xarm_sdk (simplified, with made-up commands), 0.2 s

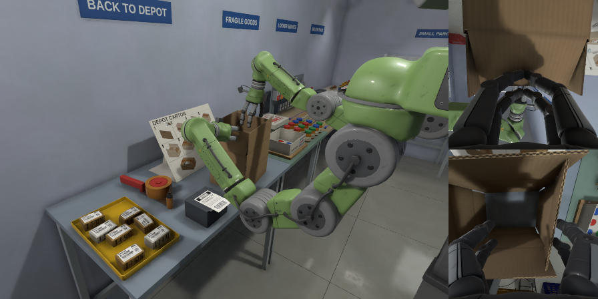R 694 -102 269, 12 5 -99, 38 -93 0, 100, tips 19 -56 146, 18 60 146, -18 58 146, -18 -56 146. L 628 65 268, 36 -88 -31, 92 38 0, 0, tips 18 7 147, 18 -5 146, -18 -6 147, -18 7 147. Base. Camera -86 664 614, 71 -56 -41, -61 -79 3
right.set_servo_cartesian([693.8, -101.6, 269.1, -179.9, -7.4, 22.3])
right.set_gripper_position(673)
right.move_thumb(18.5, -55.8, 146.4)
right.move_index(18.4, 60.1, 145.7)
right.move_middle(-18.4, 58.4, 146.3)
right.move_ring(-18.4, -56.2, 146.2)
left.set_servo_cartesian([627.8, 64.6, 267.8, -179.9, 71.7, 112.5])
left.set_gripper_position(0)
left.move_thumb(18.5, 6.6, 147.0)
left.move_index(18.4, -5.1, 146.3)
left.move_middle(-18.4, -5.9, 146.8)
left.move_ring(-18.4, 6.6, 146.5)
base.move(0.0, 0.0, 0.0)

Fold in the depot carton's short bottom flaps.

right.set_servo_cartesian([685.6, -79.1, 263.0, -179.8, -7.3, 22.3])
right.set_gripper_position(577)
right.move_thumb(18.5, -55.9, 146.4)
right.move_index(18.4, 55.8, 146.1)
right.move_middle(-18.4, 55.6, 146.4)
right.move_ring(-18.4, -56.2, 146.3)
left.set_servo_cartesian([632.9, 51.3, 244.4, -179.6, 71.7, 113.0])
left.move_thumb(18.5, -1.9, 143.7)
left.move_index(18.4, 4.7, 142.5)
left.move_middle(-18.4, 3.5, 142.4)
left.move_ring(-18.4, -2.6, 142.6)
base.move(0.0, -0.1, 0.0)
